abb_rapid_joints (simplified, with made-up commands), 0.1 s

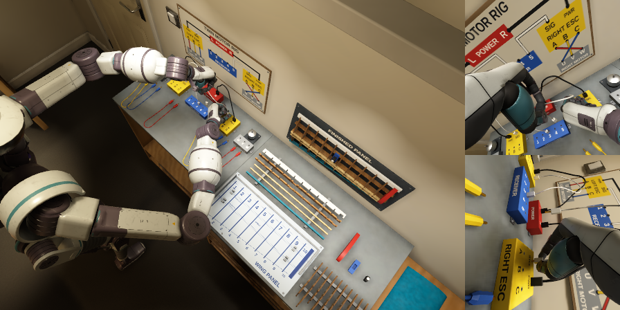R joints 76 44 -66 93 24 -26 -9, 899 -170 47, 74 -17 -65, 40 89 21, 0, tips 21 48 152, 25 72 154, 9 55 80. L joints 101 16 -70 86 42 -88 63, 843 -94 227, 0 -1 -100, -100 -1 0, 0, tips 24 -50 134, 28 -65 136, 9 -56 79. Torso joints 469. Base. Camera 286 -821 1421, 30 31 -90, 70 -71 -1
T_ROB_R: MoveAbsJ [76.1,44.3,-66.5,92.5,24.4,-26.1,-8.9], v10, fine, tool0;
T_ROB_R: g_MoveTo 0.0;
T_ROB_R: Set_thumb [21.1,47.5,152.0];
T_ROB_R: Set_index [25.1,72.4,154.5];
T_ROB_R: Set_middle [8.8,55.3,79.6];
T_ROB_L: MoveAbsJ [101.0,15.5,-70.1,85.9,42.4,-88.4,62.8], v10, fine, tool0;
T_ROB_L: g_MoveTo 0.0;
T_ROB_L: Set_thumb [23.8,-50.4,133.8];
T_ROB_L: Set_index [27.7,-65.2,135.7];
T_ROB_L: Set_middle [8.7,-55.7,79.0];
Set_torso [468.9];
Set_base [0.0,0.0,0.0];

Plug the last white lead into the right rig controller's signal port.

T_ROB_R: MoveAbsJ [75.9,44.3,-66.5,92.1,24.2,-25.8,-9.0], v40, fine, tool0;
T_ROB_R: Set_thumb [27.2,83.2,134.5];
T_ROB_R: Set_index [32.1,34.4,134.5];
T_ROB_R: Set_middle [8.8,55.3,78.8];
T_ROB_L: MoveAbsJ [101.0,15.5,-70.1,85.8,42.4,-88.4,62.7], v10, fine, tool0;
T_ROB_L: g_MoveTo 0.5;
T_ROB_L: Set_thumb [26.0,-63.7,126.0];
T_ROB_L: Set_index [30.3,-52.5,127.7];
T_ROB_L: Set_middle [8.7,-55.4,79.7];
Set_base [0.0,-0.1,0.0];
